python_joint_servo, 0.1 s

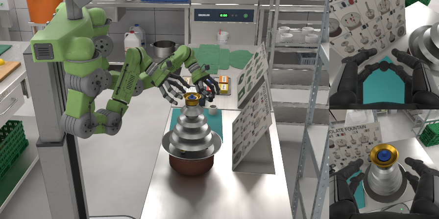R joints -56 -23 75 88 68 141 -103, 446 -9 357, 75 -29 -59, -36 -93 0, 89, tips 18 -52 146, 18 53 146, -18 55 147, -18 -55 147. L joints 21 -4 58 64 83 -116 72, 610 215 229, 50 -55 -67, -75 -67 -1, 30, tips 19 23 147, 18 -23 147, -18 -17 146, -18 17 145. Torso joints 738. Base. Camera 365 -1576 1149, 0 87 -48, 100 -2 -3
right.servo_j([-0.981, -0.394, 1.303, 1.536, 1.187, 2.469, -1.799])
right.gripper.move(0.089)
right.move_thumb(0.018, -0.052, 0.146)
right.move_index(0.018, 0.053, 0.146)
right.move_middle(-0.018, 0.055, 0.147)
right.move_ring(-0.018, -0.055, 0.147)
left.servo_j([0.368, -0.072, 1.011, 1.121, 1.445, -2.022, 1.261])
left.gripper.move(0.030)
left.move_thumb(0.019, 0.023, 0.147)
left.move_index(0.018, -0.023, 0.147)
left.move_middle(-0.018, -0.017, 0.146)
left.move_ring(-0.018, 0.017, 0.145)
torso.move(0.738)
base.move(0.000, 0.000, 0.000)

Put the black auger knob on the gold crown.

right.servo_j([-1.061, -0.485, 1.415, 1.529, 1.052, 2.580, -1.873])
right.gripper.move(0.095)
right.move_thumb(0.018, -0.055, 0.146)
right.move_index(0.018, 0.056, 0.146)
right.move_middle(-0.018, 0.056, 0.147)
right.move_ring(-0.018, -0.057, 0.147)
left.servo_j([0.303, -0.143, 1.154, 1.161, 1.505, -2.123, 1.423])
left.move_middle(-0.018, 0.000, 0.139)
left.move_ring(-0.018, 0.001, 0.139)
